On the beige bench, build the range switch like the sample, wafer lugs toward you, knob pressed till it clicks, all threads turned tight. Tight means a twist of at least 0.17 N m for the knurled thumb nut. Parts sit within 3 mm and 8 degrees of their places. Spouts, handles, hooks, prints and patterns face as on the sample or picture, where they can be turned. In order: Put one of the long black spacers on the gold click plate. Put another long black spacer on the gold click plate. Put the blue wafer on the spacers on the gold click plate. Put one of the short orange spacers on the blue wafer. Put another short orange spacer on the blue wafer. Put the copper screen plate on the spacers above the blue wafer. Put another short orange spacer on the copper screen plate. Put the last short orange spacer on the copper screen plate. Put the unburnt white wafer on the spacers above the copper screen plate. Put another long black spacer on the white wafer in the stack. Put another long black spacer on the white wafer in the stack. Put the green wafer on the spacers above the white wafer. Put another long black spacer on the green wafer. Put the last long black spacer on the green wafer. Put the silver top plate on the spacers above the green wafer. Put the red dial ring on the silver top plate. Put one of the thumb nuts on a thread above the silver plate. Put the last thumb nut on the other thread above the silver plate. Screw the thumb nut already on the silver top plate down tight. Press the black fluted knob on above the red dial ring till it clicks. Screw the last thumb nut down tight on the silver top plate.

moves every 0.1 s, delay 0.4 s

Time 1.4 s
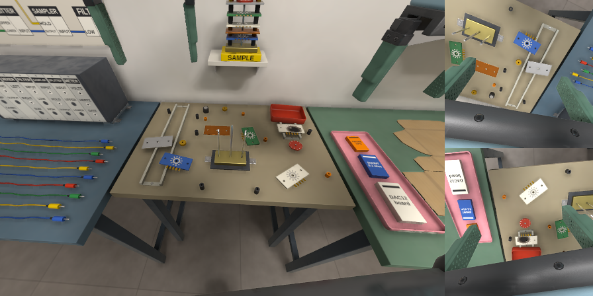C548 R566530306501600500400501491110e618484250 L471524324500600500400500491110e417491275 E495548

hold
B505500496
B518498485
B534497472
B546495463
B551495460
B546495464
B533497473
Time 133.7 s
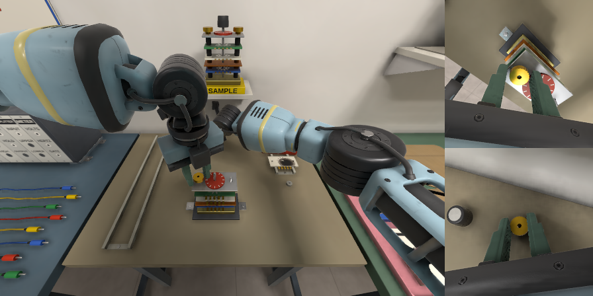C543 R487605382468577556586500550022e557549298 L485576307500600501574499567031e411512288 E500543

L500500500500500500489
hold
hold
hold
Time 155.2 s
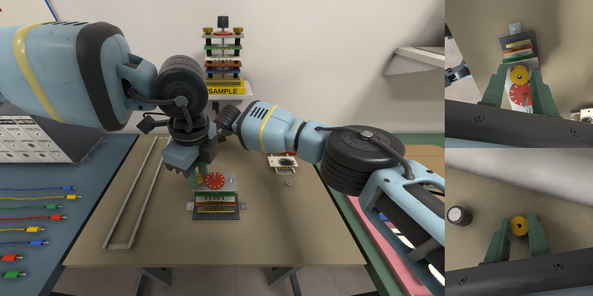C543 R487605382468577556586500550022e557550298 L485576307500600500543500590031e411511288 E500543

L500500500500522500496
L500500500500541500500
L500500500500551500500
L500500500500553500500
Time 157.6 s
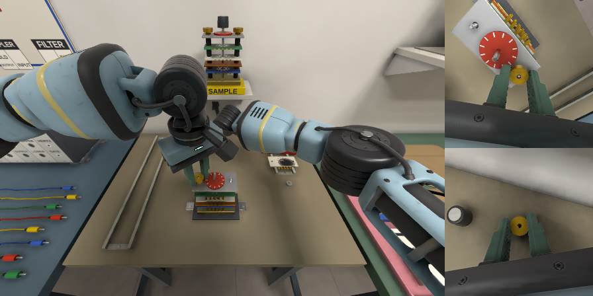C543 R487605382468577556586500550022e557550298 L485576307500600500415500448024e410529293 E500543

L499500500500553500500
L499500500500553499500
L500500500500553499500e498505500
L500500500500549500508
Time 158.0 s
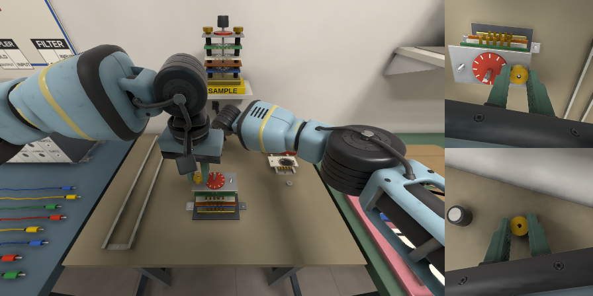C543 R487605382468577556586500550022e557549298 L485575307500600500403500523023e410531293 E500543

L499500500500531500500
hold
L500500500
hold
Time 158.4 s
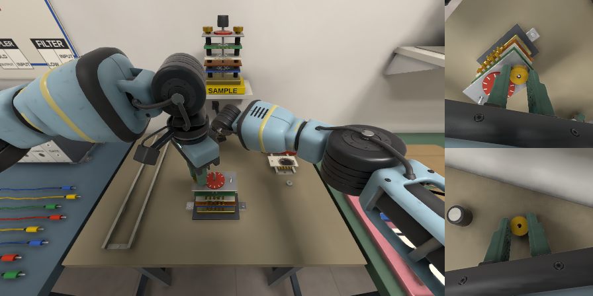C543 R487605382468577556586500550022e557549298 L485576307500600500454500589030e411534294 E500543

hold
hold
L500500500500478500500
L500500500500455501500
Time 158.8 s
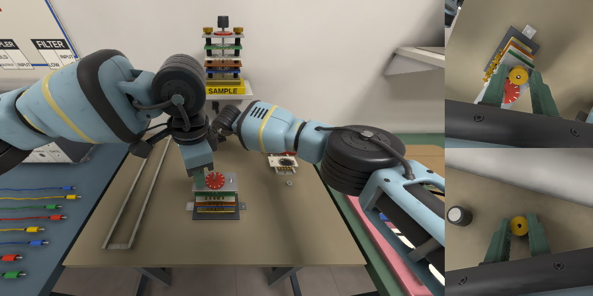C543 R487605382468577556586500550022e557549298 L485576307500600500463500593031e410535294 E500543

L500500500500446501500e499493499
L500500500500445500500
L500500500500445500500
L500500500500445500500e499493499
L500500500500445500500
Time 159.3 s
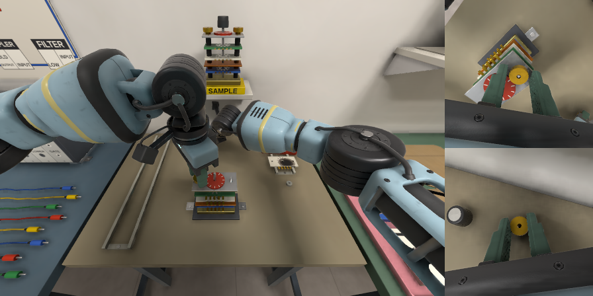C543 R487605382468577556586500550022e557549298 L485576307500600500428500570031e411533294 E500543

L500500500500445500500
L500500500500445500500e498492498
L500500500499445500500
L500500500499445500500
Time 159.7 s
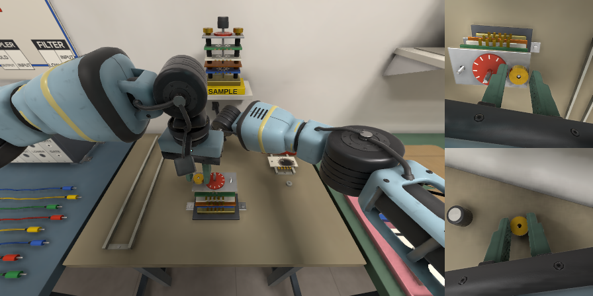C543 R487605382468577556586500550022e557549298 L485576307500600500400500496031e410530293 E500543

L500500500500445500500
L500500500500445500500e499492498
L500500500500445500500
L500500501500445500500
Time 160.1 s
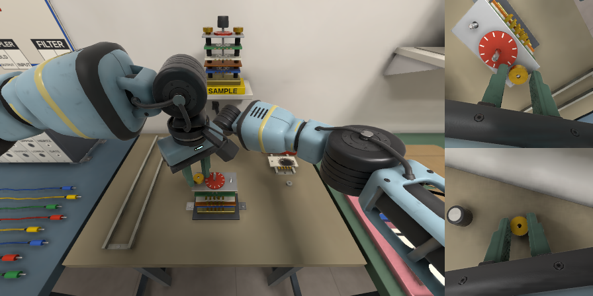C543 R487605382468577556586500550022e557549298 L485576307500600500435500424031e410528293 E500543

L500500500500445500500e501491498
L500500500500445500500
L500500500500445500500
L500500500499445500500e501491498
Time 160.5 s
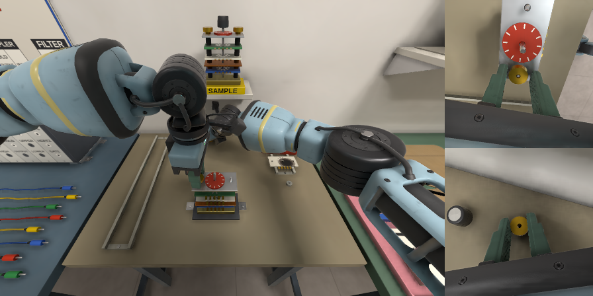C543 R487605382468577556586500550022e557549298 L485576307500600500510500401031e410524292 E500543

L500500500499445500500
L500500500500445501500
L500500500500446501500e501489497
L500500500500445500500
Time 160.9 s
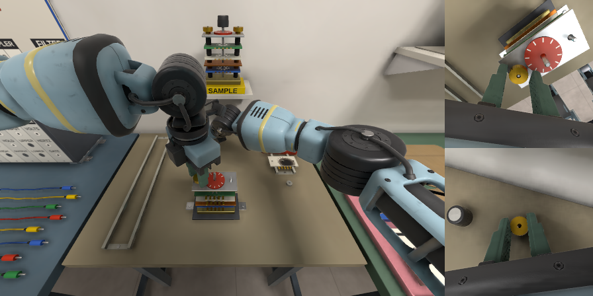C543 R487605382468577556586500550022e557549298 L485576307500600500579500439031e410521291 E500543

L500500500500445500500
L500500500500445500500e502488496
L500500501500445500500
L500500500500445500500
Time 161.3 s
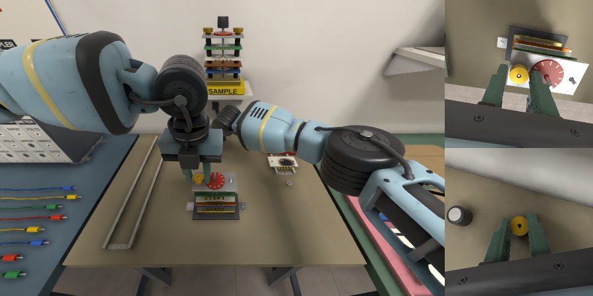C543 R487605382468577556586500550022e557550298 L485576307500600500599500515031e410516290 E500543

L500500500500449500500
L500500500499467500500
hold
hold
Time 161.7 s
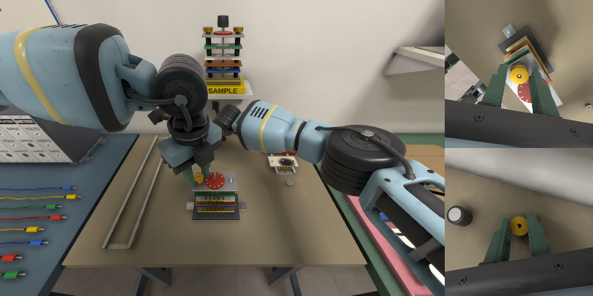C543 R487605382468577556586500550022e557549298 L485576307500600501557499582031e411511288 E500543

L500500500500500500486
hold
hold
hold
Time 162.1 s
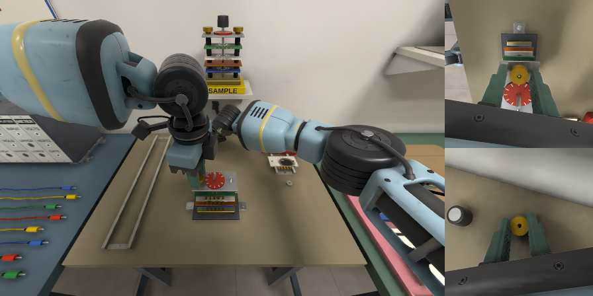C543 R487605382468577556586500550022e557549298 L485576307500600500521500598031e411510288 E500543

L500500500500504500500
L500500500500520500500
L500500500500538500500e499505502
L500500500500547500500
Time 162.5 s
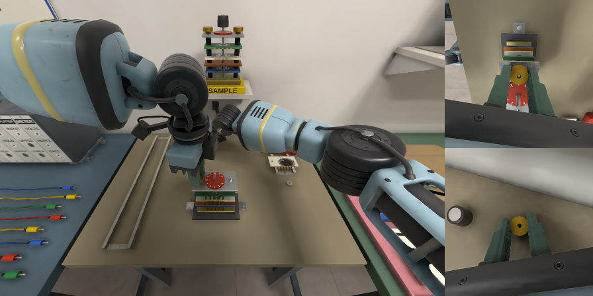C543 R487605382468577556586500550022e557549298 L485576307500600500520500598022e411510288 E500543

L500500500500548500500
L500500500500548500500
L500500500500548499500
L500500500500548499500
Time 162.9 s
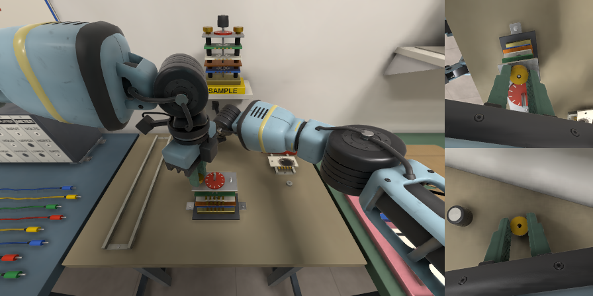C543 R487605382468577556586500550022e557549298 L485576307500600500555500583022e411513289 E500543

L500500500500549500500e500506502
L500500500501549500500
L500500500500548499500
L500500500500548499500
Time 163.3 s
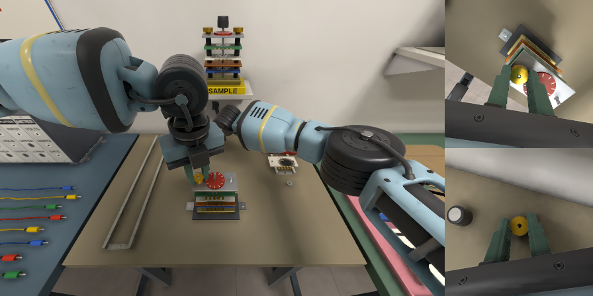C543 R487605382468577556586500550022e557549298 L485576307500600500593500536022e410516290 E500543

L500500500500545499500
L500500500500529500500
L500500500500511500500
hold
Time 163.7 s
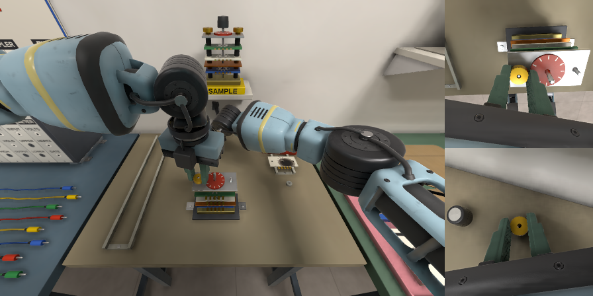C543 R487605382468577556586500550022e557549298 L485576307500600500590500457022e410521291 E500543

hold
L500500500500501500513
hold
hold
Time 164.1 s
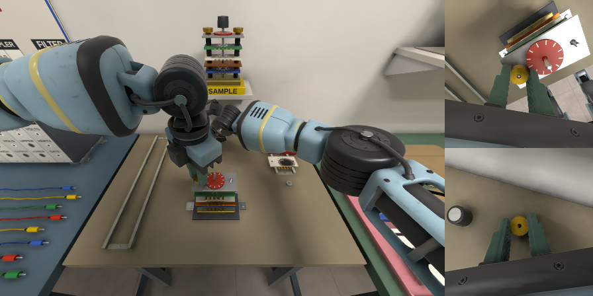C543 R487605382468577556586500550022e557550298 L485576307500600500571500430022e410522292 E500543

hold
hold
hold
R500494500 L499493499
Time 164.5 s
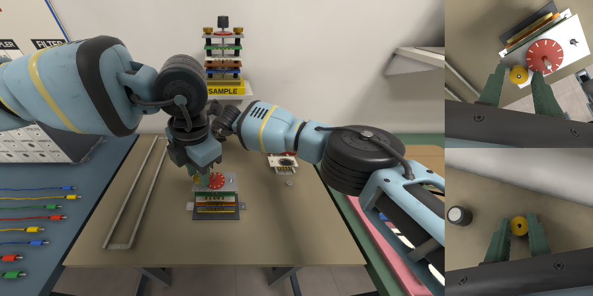C543 R487605382468577556586500550022e557550298 L485576307500600500570500429035e410522292 E500543

R502488497 L497487500e496490496
R509488484 L492484509502498498500
R518493470 L488486520504497496500
R524494460e549481497 L485497533506495494500
R525490455 L484512543508494493507
R520482453500501500500 L482521549509494492500
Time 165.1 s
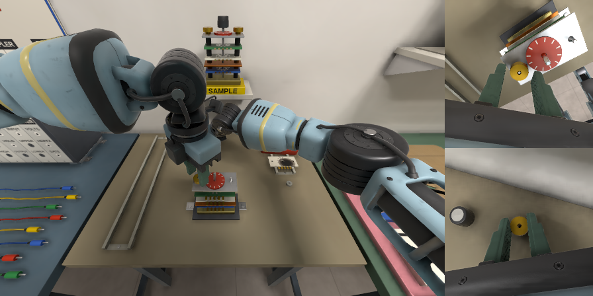C543 R487603382468577555586500550022e558548298 L484573307500600500570500429035e410520291 E500543

R515475453500502500500 L482523550510494492500
R511467455500503500500e526476491 L482522550510494493500
R508463457500504500500e518472492 L482522550510494493500
R506461458500504500500 L482522550510494493500
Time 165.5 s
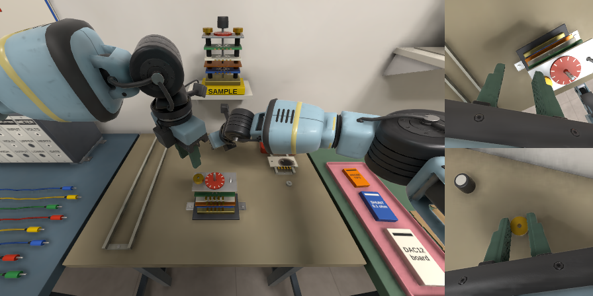C543 R497599363468577556587500550022e582539296 L477573323509599510576500435042e400525288 E500543

R506463457499504500500 L481522550510494493500e493517498
R507467454499504500500 L483521550510494493500e500516502
R507472451500504500500 L486521550510494494500e503519503
R507478448500505500500 L494520547508495495500e513517508
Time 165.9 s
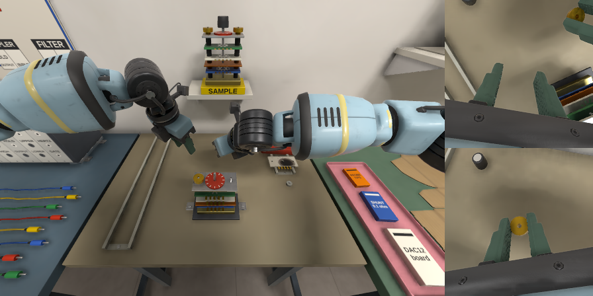C543 R501587346470576557589500546022e589531293 L471581342517596523580500440042e397531287 E500543

R507483447500505500500 L503518542506497496500
R507486449500505500500e498479495 L508512532
R507490452499504500500 L509509520
R503495470499503500500 L506503510
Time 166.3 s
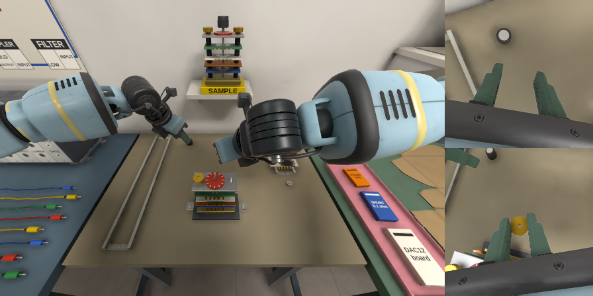C543 R504572323474576559591500541022e594519289 L462591365524589539586500449042e398540289 E500543

R498502491500502500500
R496504502
L501500500
hold
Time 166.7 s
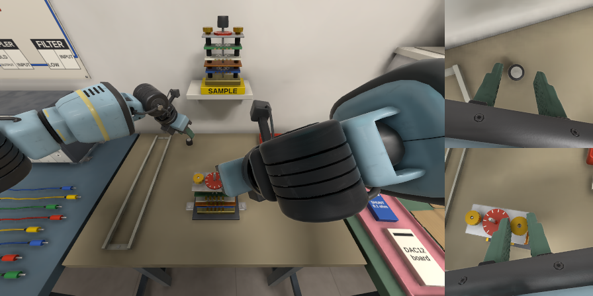C543 R507567305477576560594500535022e593514287 L464596377525587543587500450042e405544292 E500543

hold
R498502506 L500505501
R497503511 L500510502
R496504513 L500517501500499500500
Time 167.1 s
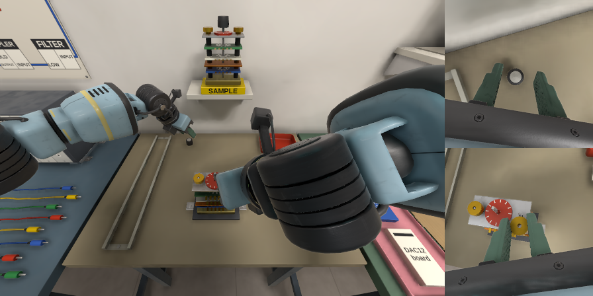C543 R506568303479576561594500533022e591514288 L465597378525587543587500450042e406544292 E500543

R497504512 L500520500
R498505507 L499518500
R499506502 L499511501500500500460
R499507500 L500505500500500500460
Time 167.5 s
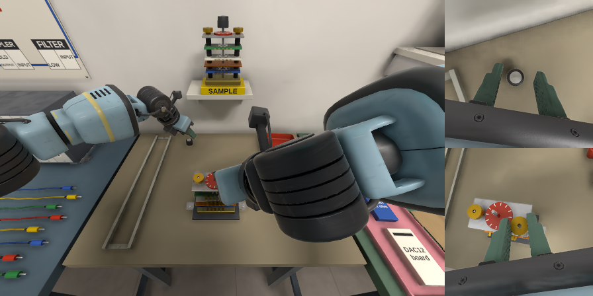C543 R505569306478576561594500533022e591515289 L465599378525587543587500450042e406546293 E500543

R500508500 L500502500500500500464
R500507500 L500500500
R500506500e499499500
R500504500e499499500
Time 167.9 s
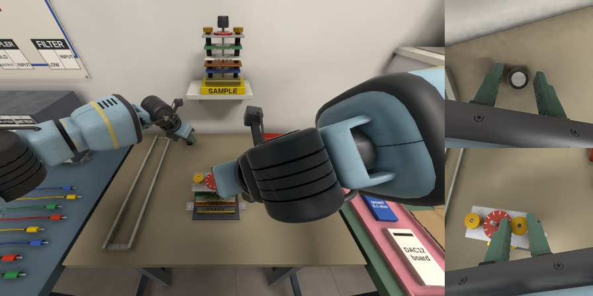C543 R505571308478576561594500533022e591517290 L465606378525587543587500451028e407549293 E500543

hold
hold
L500501500
hold
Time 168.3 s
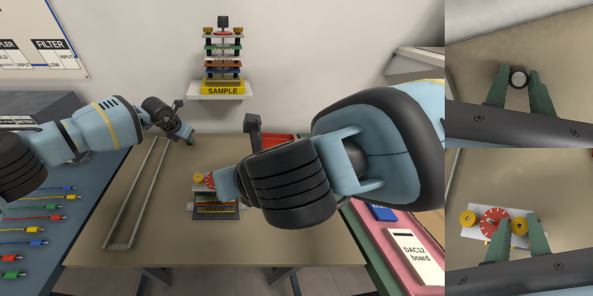C543 R505574308478576561594500533022e590518290 L465606378525587543587500451026e407549293 E500543

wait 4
R500503500500500500511 L499501501
hold
L500501500
hold
R500498500498500499500 L500501500
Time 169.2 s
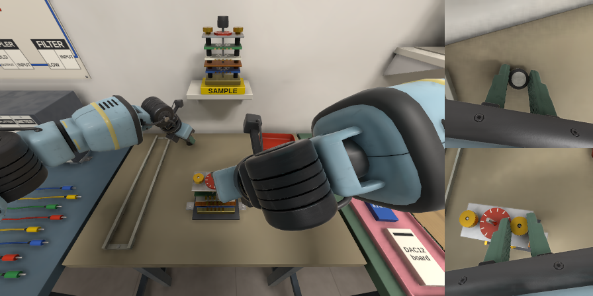C543 R505574308478576561594500533022e590518290 L465606378525587543587500451026e407549293 E500543

R500497500495500498500
R500497500491500496500
R501500500486500494500
R501502500483500494500
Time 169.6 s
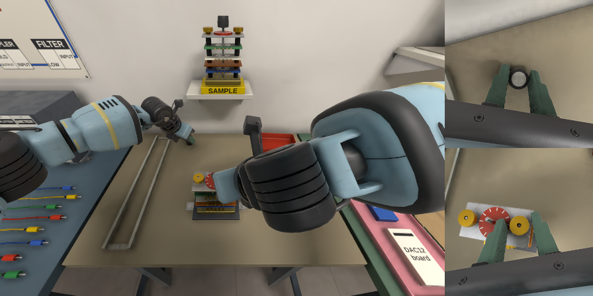C543 R505574308478576561594500533033e590518290 L465606378525587544587500451026e407549293 E500543

R500502499482500494500
R500503499482500493500e491499503
R500502499482500493500
R501502499483500494500
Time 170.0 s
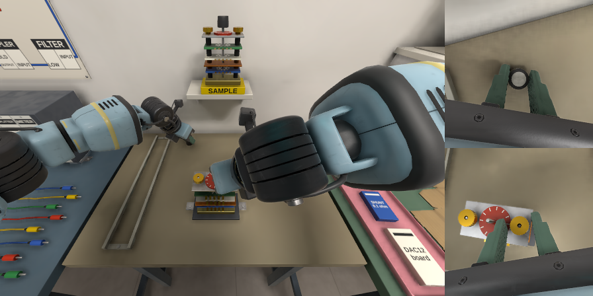C543 R505574308484586548594500533033e589517290 L465606378525587543587500451026e407549293 E500543

R501503498483500494500
R501502498484500494500
R500501498486500495500
R500501499491500497500
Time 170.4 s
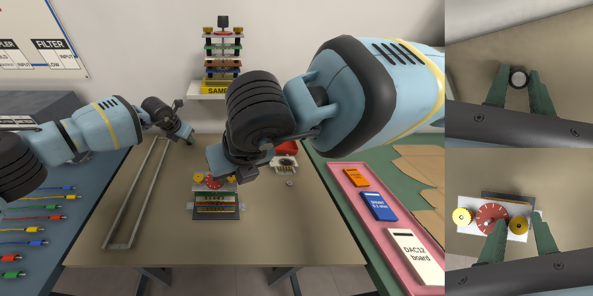C543 R505574308492597523594500533033e585518292 L465606378525587543587500451026e407549293 E500543

hold
hold
hold
R500500501500493500497
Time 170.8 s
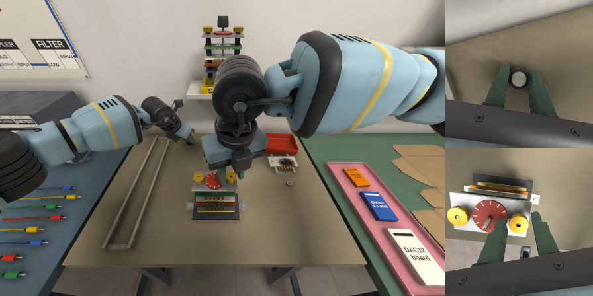C543 R505575307499600501594500534033e580520293 L465606378525587543587500451026e407549293 E500543

R499500501500483500500
R499500501500468500500
R500500500500455500500
R500500500499450500500e500504501
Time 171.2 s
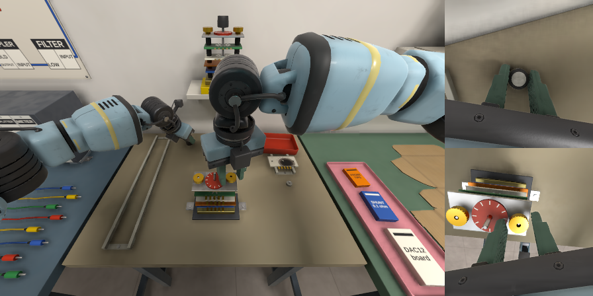C543 R505575307500600500594500534033e580520293 L465606378525587543587500451026e407549293 E500543

R500500500499449500500
R500500500500448500500
R500500500500448500500
R500500501500448500500
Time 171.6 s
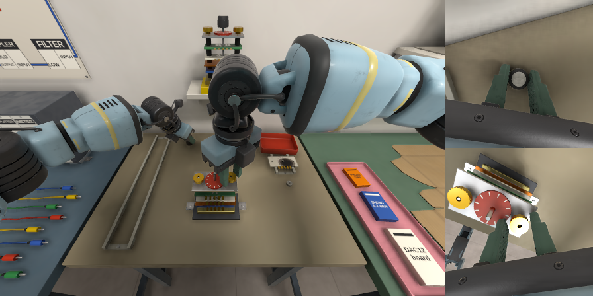C543 R505575307500600500571500571030e580523294 L465606378525587543587500451026e407549293 E500543

R500500501500448500500
R500500500499448499500
R500500500499449499500
R500500500500448500500e500504501
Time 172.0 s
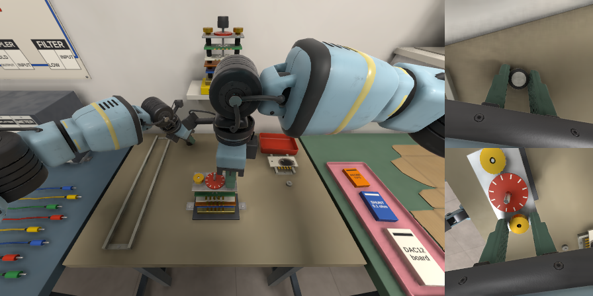C543 R505575307500600500493500600030e580527295 L465606378525587543587500451026e407549293 E500543

R500500500500448500500
R500501500499448500500
R499501500499449500500
R500500500500448500500
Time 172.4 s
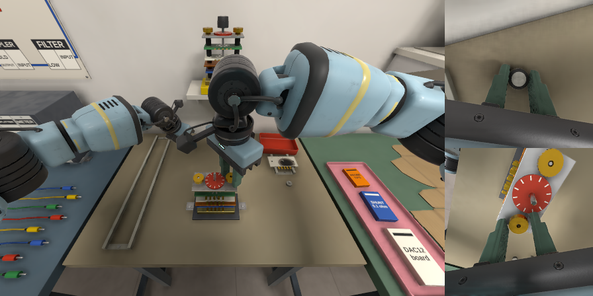C543 R505575307500600500426500567030e580529296 L465606378525587543587500451026e407549293 E500543

R500500500500448500500
R500500501499448500500
R500500501499448500500e500501500
R500500500500448500500
